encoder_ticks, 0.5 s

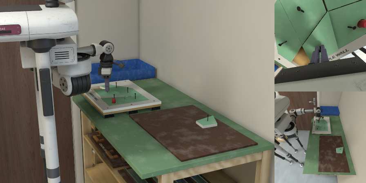R joints -114 92 86 104 88 94 27, 470 441 76, 0 1 -100, -29 -96 -1, 7. Torso joints 630. Base. Camera 22 -1574 729, 28 91 -31, 96 -29 -1
745,3089,3022,3236,3048,3118,2356,7,630,0,0,2048

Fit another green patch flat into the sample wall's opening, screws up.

743,3082,3032,3241,3058,3109,2353,0,630,0,0,2048
